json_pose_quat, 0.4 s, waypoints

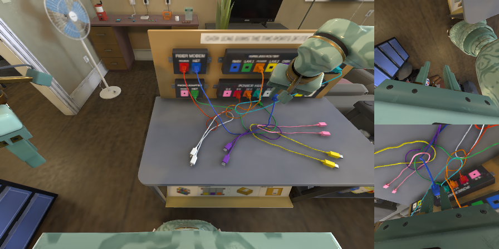R 518 -312 187, 42 -17 -89, 43 90 3, 16. L 272 317 233, -17 12 -98, -58 -81 0, 34. Base. Head 0 51. Camera 154 0 477, 63 0 -78, 0 -100 0
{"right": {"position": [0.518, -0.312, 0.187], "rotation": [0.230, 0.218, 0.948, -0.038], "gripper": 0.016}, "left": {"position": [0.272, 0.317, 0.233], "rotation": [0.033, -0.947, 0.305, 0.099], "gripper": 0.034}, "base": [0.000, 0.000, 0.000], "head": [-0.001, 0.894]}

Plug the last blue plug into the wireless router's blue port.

{"right": {"position": [0.558, -0.227, 0.216], "rotation": [0.282, 0.040, 0.959, -0.003], "gripper": 0.000}, "head": [0.001, 0.893]}
